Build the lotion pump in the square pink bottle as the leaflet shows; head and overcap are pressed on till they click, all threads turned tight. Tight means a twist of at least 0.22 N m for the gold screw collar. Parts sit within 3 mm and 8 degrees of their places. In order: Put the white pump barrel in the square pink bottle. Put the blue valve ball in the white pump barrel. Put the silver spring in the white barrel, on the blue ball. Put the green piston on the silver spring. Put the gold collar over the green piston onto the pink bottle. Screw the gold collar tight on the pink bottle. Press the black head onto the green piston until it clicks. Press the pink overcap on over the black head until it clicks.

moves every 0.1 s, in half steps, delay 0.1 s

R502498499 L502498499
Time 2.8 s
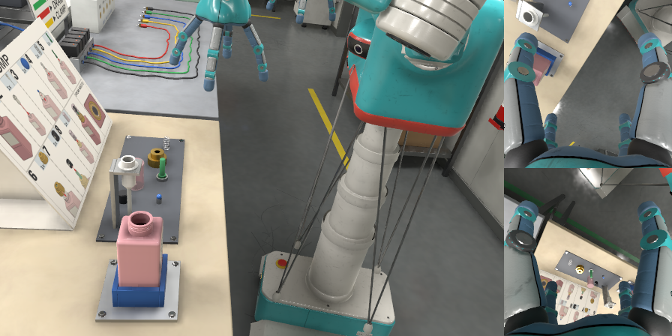C534 R539559502500600500488500401126t500427623i572500623m500572623r428500623e533527571 L498565413500600500512500599126t500573623i573500623m500427623r427500623e558524374

B504500494
B513500480
R496498502 L497498504 B521499465
R494500506 L492500507 B523499460
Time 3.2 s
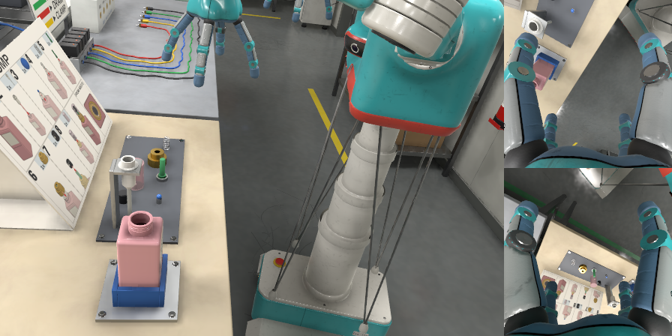C534 R536559504500600500485500401126t500427623i572500623m500572623r428500623e531527573 L492565417500600500515500599126t500573623i573500623m500427623r427500623e552524375

B518499468
B509498488
L512494493
R512494496
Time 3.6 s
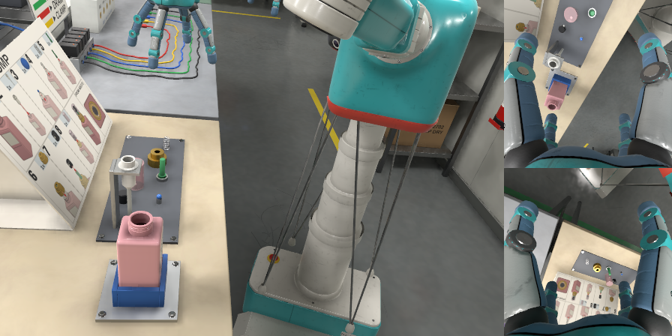C534 R528559511500600499477500403126t500427623i572500623m500572623r428500623e530527581 L477566427501600499523500597126t500573623i573500623m500427623r427500623e532524382

hold
hold
hold
hold
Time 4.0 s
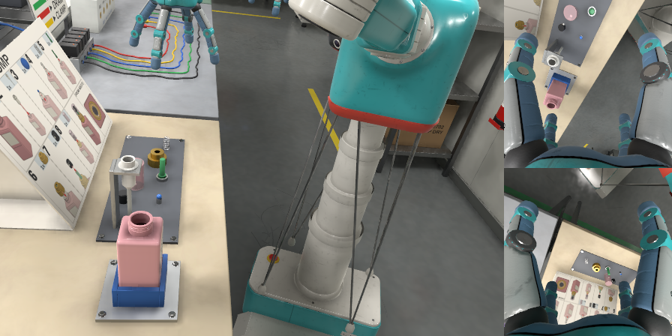C534 R528559511500600499477500403126t500427623i572500623m500572623r428500623e530527581 L478566427501600499522500597126t500573623i573500623m500427623r427500623e533524381

hold
hold
hold
R506498515e504488520 L490504485t500495500i495500500m500505500r505500500 B500500500
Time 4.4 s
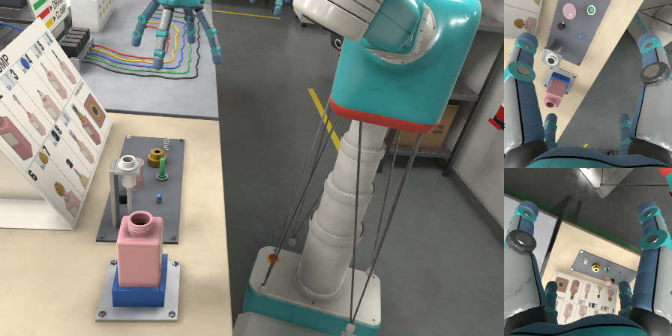C534 R528559511500600500478500403126t500427623i572500623m500572623r428500623e530527580 L479565426501600500522500598126t500573623i573500623m500427623r427500623e534524381

R513498532e508480539 L480514468t500488500i488500500m500512500r512500500
R517498548e508488553 L468534449t500488500i488500500m500512500r512500500
R515498558 L455554438t500490500i489500500m500511500r511500500
R513498550 L450572434t500493500i489500500m500511500r511500500
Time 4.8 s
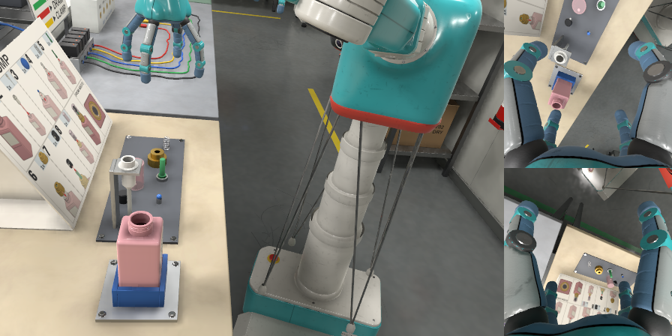C534 R531559519500600499478499403126t500427623i572500623m500572623r428500623e531524588 L473571418501600500522500598109t500561623i561500623m500439623r439500623e534525380

R511498533 L455580438501500502500t500495500i489500500m500511500r511500500
R509496516 L467584447t500495500i489500500m500511500r511500500
L477582462t500495500i489500500m500511500r511500500
R500498500 L487566480t500493500i489500500m500511500r511500500
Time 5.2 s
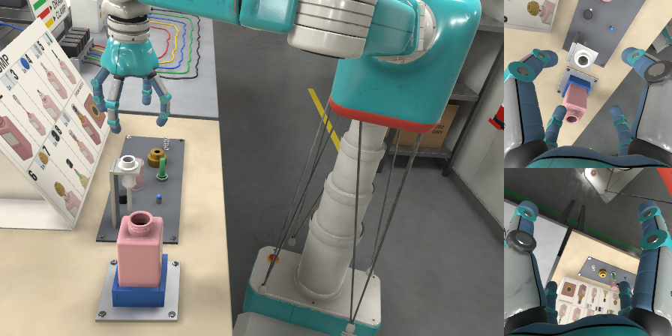C534 R533559525500600499478499403126t500427623i572500623m500572623r428500623e532525596 L463592405500600500522500598088t500554624i548500623m500452623r452500623e531533380

L497544495t500492500i489500500m500511500r511500500
L502518499t500491500i495500500m500505500r505500500
L503502501t500491500i495500500m500505500r505500500
Lt500491500
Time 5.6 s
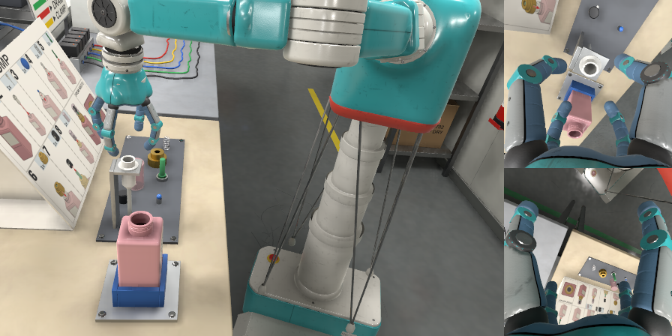C534 R532559525500600500478499403126t500427623i572500623m500572623r428500623e532526595 L463598404500600500522500598071t500545624i539500624m500461624r461500624e530535380

Lt500496499i490500498m500510498r510500498
Lt500486496i476500492m500524492r524500492
Lt500498500i501500500m500499500r499500500
R504496500 Li507500501m500493501r493500501
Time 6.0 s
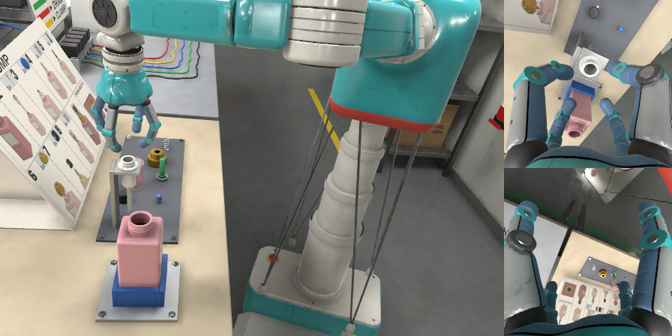C534 R532559525500600500478500403126t500427623i572500623m500572623r428500623e532526595 L463598404500600500522500598046t500534622i525500620m500475620r475500620e530535380

R504494500 L502494499
hold
hold
hold
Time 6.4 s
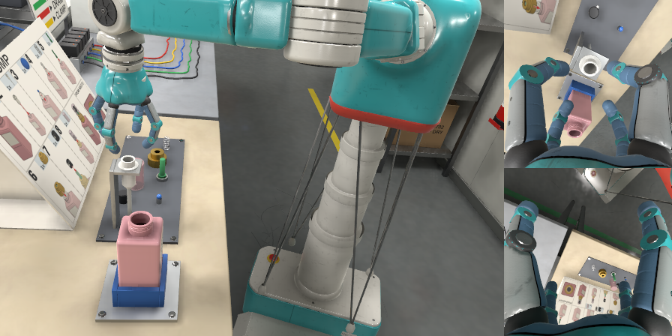C534 R533559525500600500478500403126t500427623i572500623m500572623r428500623e532525595 L463598404500600500522500598060t500537623i536500623m500464623r464500623e530535380

hold
L504512503t500494500i492500501m500508501r508500501
L503530505i490500501m500510501r510500501
L503542505i494500500m500506500r506500500
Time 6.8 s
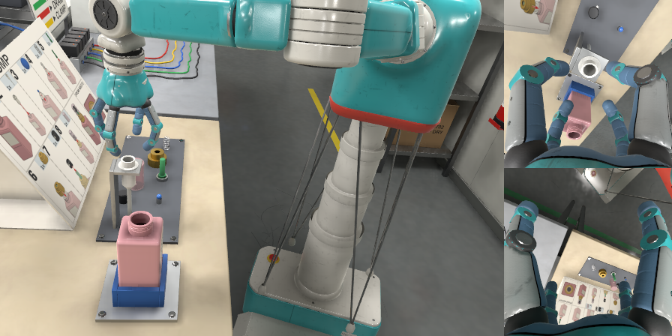C534 R533559525500600500478499403126t500427623i572500623m500572623r428500623e532525595 L463601404500600500522500598052t500533623i532500624m500468624r468500624e530536380

L504544507t500494500i494500500m500506500r506500500
L503534505t500496499i496500498m500505498r505500498
L503522501t500493498i490500497m500510497r510500497
L502510499t500495500i495500500m500505500r505500500
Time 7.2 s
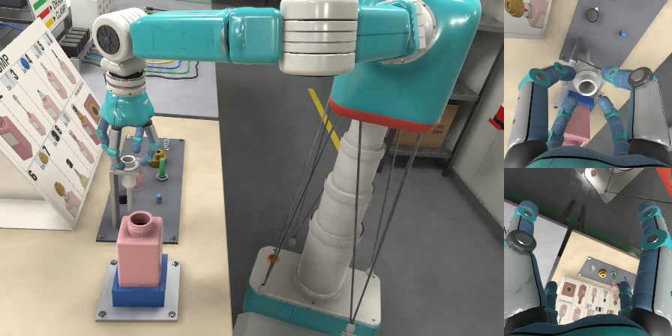C534 R533559525500600500478500403126t500427623i572500623m500572623r428500623e532525595 L463609405500600500522500598041t500528623i527500623m500473623r473500623e529538380

hold
Lt500497501i499500502m500501502r501500502
Lt500496501i496500501m500504501r504500501
Lt500495500i495500500m500505500r505500500
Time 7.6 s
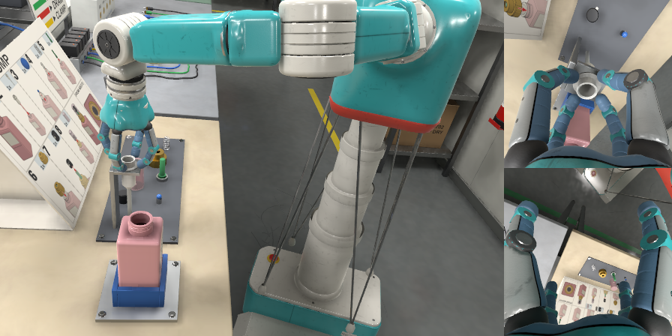C534 R533559525500600500478500403126t500427623i572500623m500572623r428500623e532525595 L463610405500600500522500598032t500523623i523500623m500478623r478500623e529539380

Lt500495500i494500500m500506500r506500500
Lt500494500i494500500m500506500r506500500
Lt500495500i494500500m500506500r506500500
Lt500498499i498500499m500502499r502500499
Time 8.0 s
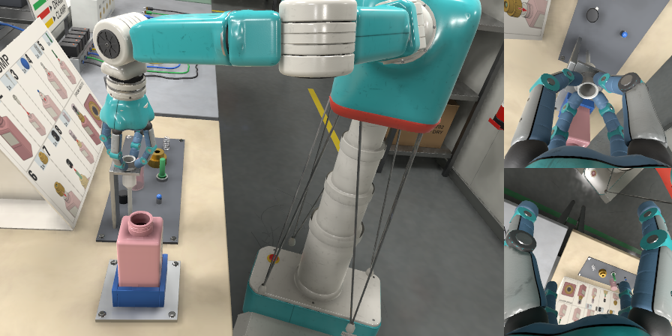C534 R533559525500600500478500403126t500427623i572500623m500572623r428500623e532525595 L463610405500600500522500598022t500517624i518500624m500482624r482500624e529539380

Lt500495497i492500496m500509496r508500496
Lt500491495i486500492m500515492r515500492
Lt500492496i487500494m500513494r513500494
Li488500494m500512494r512500494
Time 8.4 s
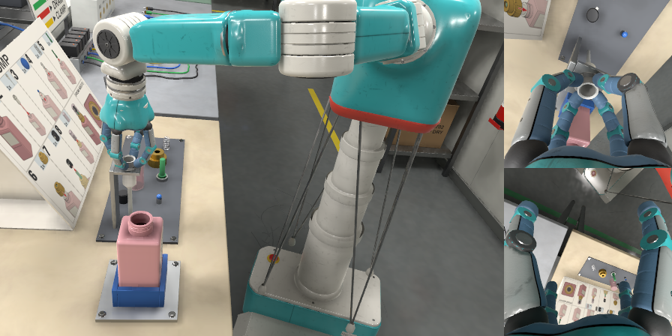C534 R533559525500600500478500403126t500427623i572500623m500572623r428500623e532525595 L463610405500600500522500598019t500516623i516500623m500484623r484500623e529539380

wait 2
L502478499
L502452499
L502424499
L502402499
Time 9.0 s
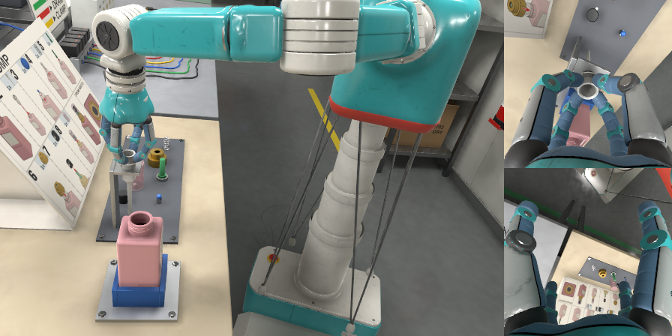C534 R532559525500600500478500403126t500427623i572500623m500572623r428500623e532525595 L463605405500600500522500598019t500516623i516500623m500484623r484500623e530537380

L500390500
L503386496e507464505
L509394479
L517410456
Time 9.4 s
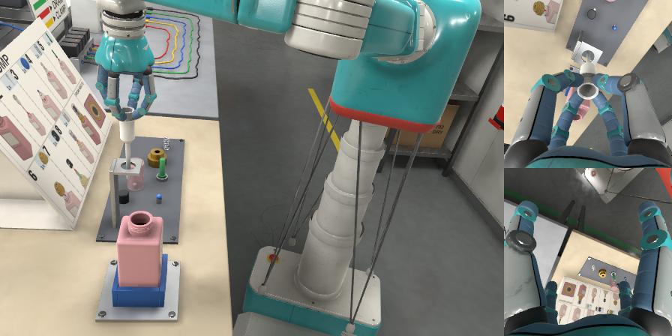C534 R533559525500600500478500403126t500427623i572500623m500572623r428500623e532525595 L463583405500600500522500598019t500516623i516500623m500484623r484500623e531530380

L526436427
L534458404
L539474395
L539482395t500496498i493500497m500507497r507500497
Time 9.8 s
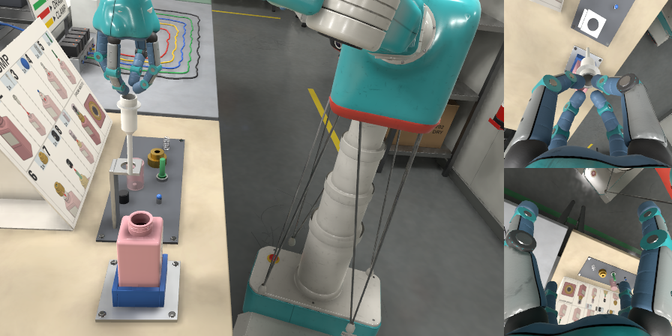C534 R533559525500600500478500403126t500427623i572500623m500572623r428500623e532525595 L470567387500600501522499598005t500510620i508500619m500492620r492500619e541526376

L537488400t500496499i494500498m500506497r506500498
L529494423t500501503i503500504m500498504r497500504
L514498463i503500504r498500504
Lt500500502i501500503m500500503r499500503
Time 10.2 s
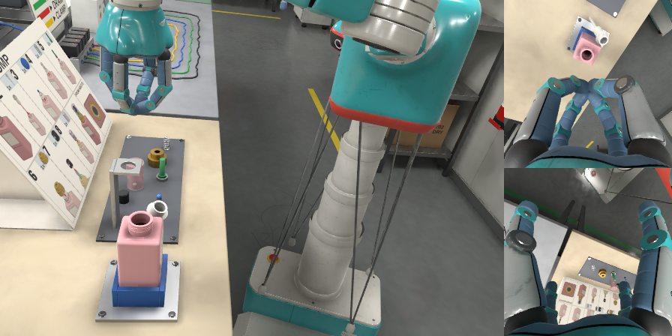C534 R533559525500600500478500403126t500427623i572500623m500572623r428500623e532525595 L476565369500600501522499598004t500509621i507500620m500492620r493500620e547525374

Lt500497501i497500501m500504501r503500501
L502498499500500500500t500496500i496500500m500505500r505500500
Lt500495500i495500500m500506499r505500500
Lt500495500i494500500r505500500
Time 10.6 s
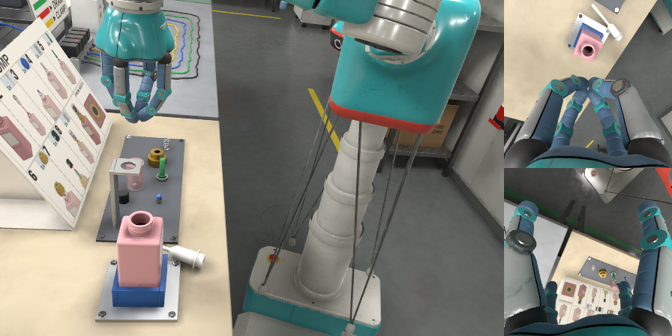C534 R533559525500600500478500403126t500427623i572500623m500572623r428500623e532525595 L476566368500600501522499598003t500508623i508500624m500492624r492500624e547525374

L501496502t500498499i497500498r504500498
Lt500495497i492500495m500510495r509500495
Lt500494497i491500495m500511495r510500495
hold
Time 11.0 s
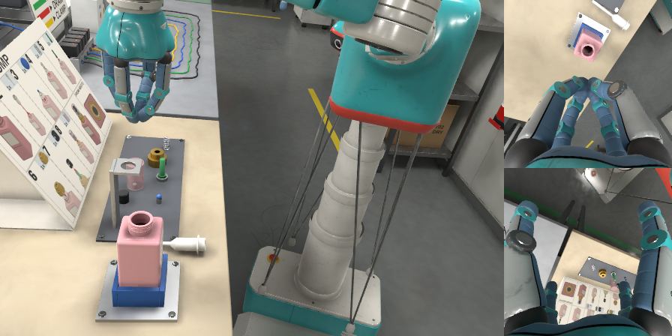C534 R533559525500600500478500403126t500427623i572500623m500572623r428500623e532525595 L476565368500600501522499598002t500508624i507500624m500493625r493500624e547525374

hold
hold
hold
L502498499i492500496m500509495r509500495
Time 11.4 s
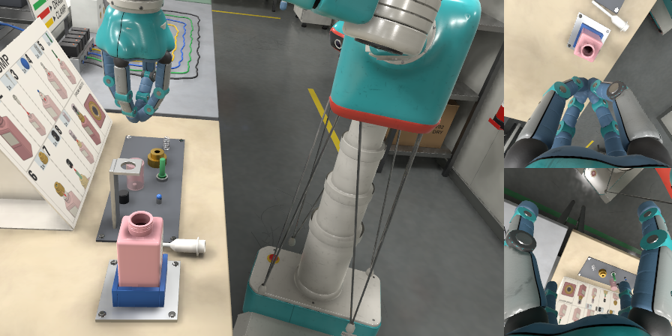C534 R533559525500600500478500403126t500427623i572500623m500572623r428500623e532525595 L476565368500600501522499598001t500507624i507500624m500493625r493500625e547525374

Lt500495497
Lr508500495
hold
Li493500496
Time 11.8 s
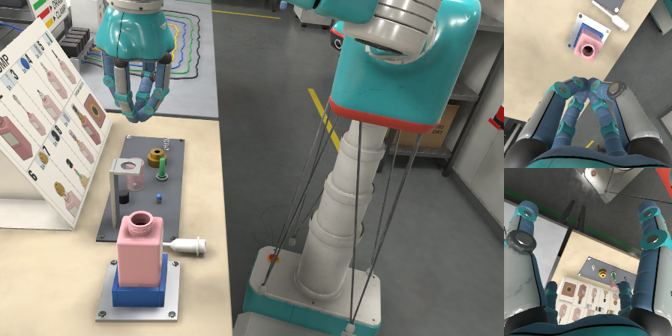C534 R533559525500600500478500403126t500427623i572500623m500572623r428500623e532525595 L476566368500600501522499598001t500507624i507500624m500493625r493500624e547525374

Lm500508495r508500496
Lt500504501i505500501m500499500r496500501
Lt500525506i530500506m500478505r470500506
Lt500548505i570500498m500454505r430500498
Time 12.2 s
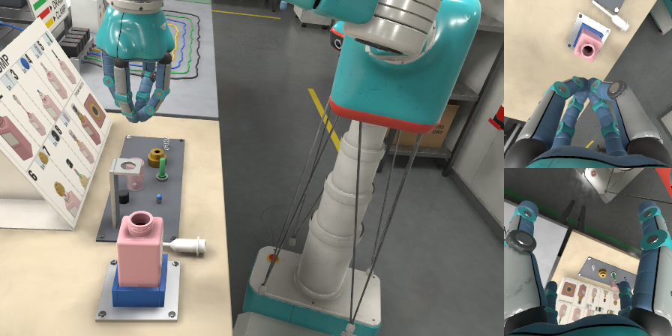C534 R533559525500600500478500403126t500427623i572500623m500572623r428500623e532525595 L476566368500600501522499598002t500508624i508500624m500493625r493500624e547525374

Lt500554500i580500486m500442500r420500486
Lt500540496i564500479r440500483
Lt500523494i532500483m500472494r468500483
Lt500513495m500484494r486500490
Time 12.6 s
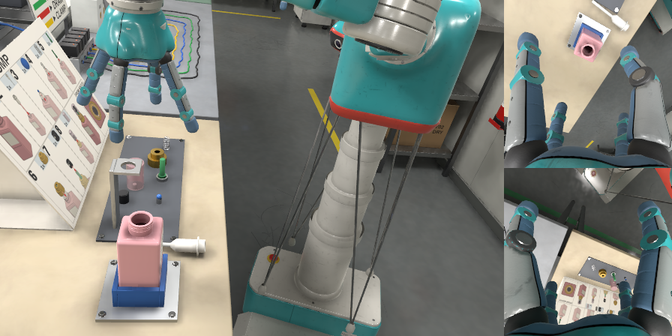C534 R533559525500600500478500403126t500427623i572500623m500572623r428500623e532525595 L476566368500600501522499598105t500561628i581500620m500442629r420500621e547525374

Lm500492496r494500495
L503498501t500499499i504500496m500499498r494500495
L508500507t500488500m500510499
L517510514500498500500t500487500i503500497m500511500
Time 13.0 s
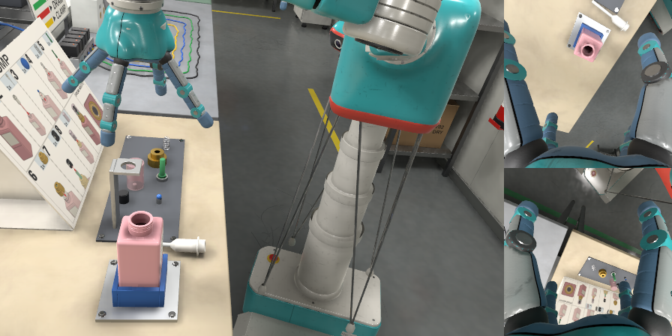C534 R533559525500600500478500403126t500427623i572500623m500572623r428500623e532525595 L476566368500600501522499598126t500573623i593500611m500429624r409500613e547525374

L529542528500494500500t500489499m500510499r497500497
L540578540500492500500t500493499m500510499
L547600545500490500500t500495500m500511500
L547606545501488502500t500495500m500512500
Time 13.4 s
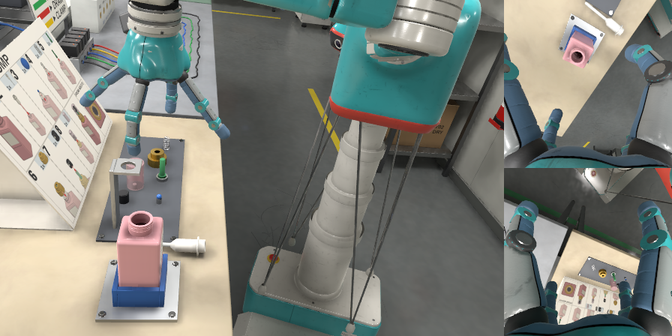C534 R533559525500600500478500403126t500427623i572500623m500572623r428500623e532525595 L483578375500600500518500598100t500557623i596500609m500444623r406500610e556524371

L544606544501488502500t500495500m500512500
L544608544502488499500t500493500m500512500
L543610541502488499500t500492500m500512500
L539610538500488500500t500492500m500512500
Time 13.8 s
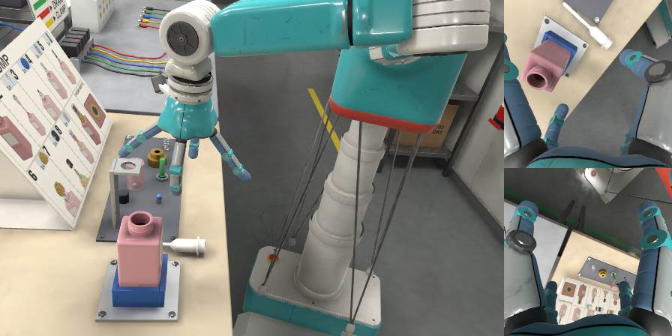C534 R533559525500600500478500403126t500427623i572500623m500572623r428500623e532525595 L492600384500600500509500600083t500552623i596500609m500456623r407500611e559524370

L534608534500488500500t500492500m500512500
L529604528500490500500t500493500m500512500
L518580517t500489500m500505500
L508552507t500488500m500505500
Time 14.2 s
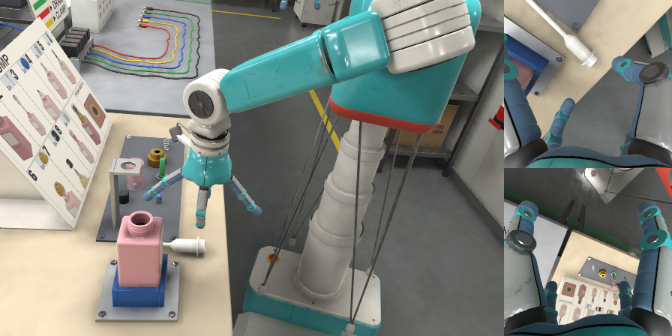C534 R533559525500600500478499403126t500427623i572500623m500572623r428500623e532525595 L499625391500600500501500600060t500542623i596500609m500469623r407500611e554529370

L503526501t500488500m500504500
Lt500496500m500503500
L500498500t500497499i499500501m500509498r498500498
Lt500495500i501500500m500501500r497500497
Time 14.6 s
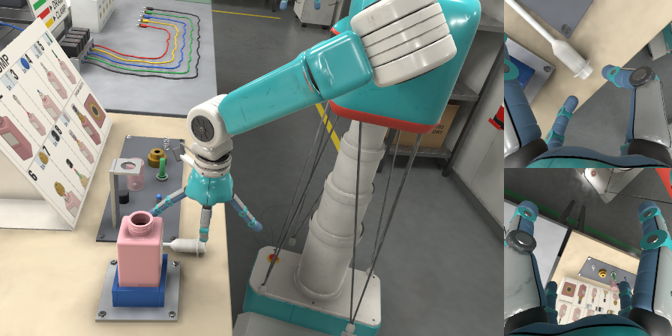C534 R533559525500600500478500403126t500427623i572500623m500572623r428500623e532525595 L500632392500600500500500600042t500529623i596500609m500474623r407500611e551532370

Lt500495499i499500501m500506498r497500498
Lt500499501i501500500m500498501
L501504497t500499500r497500497
L500520496500502500500m500497501
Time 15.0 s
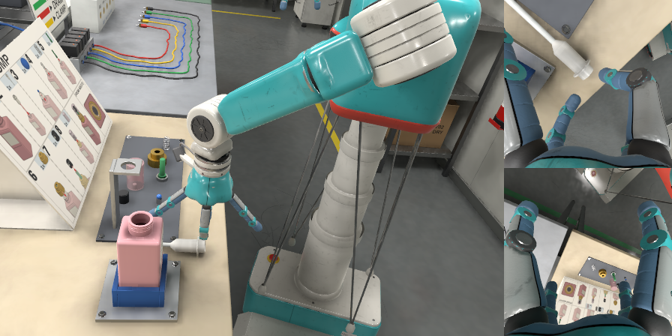C534 R533559525500600500478500403126t500427623i572500623m500572623r428500623e532525595 L500632392500600500500500600034t500526623i595500610m500478622r406500610e551532370

L499534494
L499536494500502500500t500499500
L499532498
L502528499e482510505
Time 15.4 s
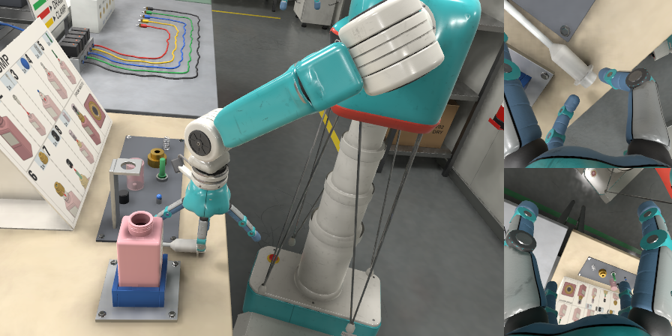C534 R533559525500600500478500403126t500427623i572500623m500572623r428500623e532525595 L500639391500600500502500600036t500525623i596500608m500476623r404500609e548536371

L503518501
L500506500
hold
hold
